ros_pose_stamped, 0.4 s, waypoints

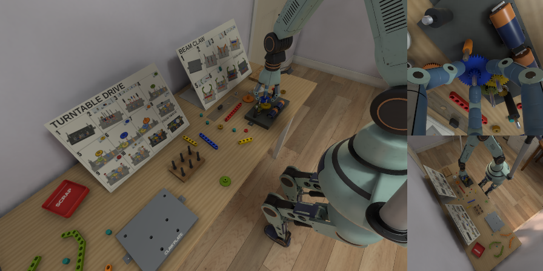R 361 -131 785, 0 0 -100, -42 91 -1, 34, tips 0 -24 146, 22 12 146, -22 13 146. Base. Camera 95 562 1355, 46 -46 -76, -76 -65 -6
pose: {position: {x: 0.3613, y: -0.1307, z: 0.7855}, orientation: {x: -0.216, y: 0.976, z: -0.003, w: 0.001}}
gripper: {position: 0.0338}
thumb: {thumb_x: 0.0000, thumb_y: -0.0236, thumb_z: 0.1458}
index: {index_x: 0.0224, index_y: 0.0121, index_z: 0.1463}
middle: {middle_x: -0.0223, middle_y: 0.0127, middle_z: 0.1462}
base: {forward: 0.0000, left: 0.0000, turn_left: 0.000}

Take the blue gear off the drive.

pose: {position: {x: 0.3623, y: -0.1324, z: 0.8237}, orientation: {x: -0.216, y: 0.976, z: -0.003, w: 0.001}}
gripper: {position: 0.0192}
thumb: {thumb_x: 0.0000, thumb_y: -0.0127, thumb_z: 0.1410}
index: {index_x: 0.0064, index_y: 0.0041, index_z: 0.1391}
middle: {middle_x: -0.0064, middle_y: 0.0036, middle_z: 0.1390}
base: {forward: -0.0001, left: 0.0000, turn_left: 0.000}
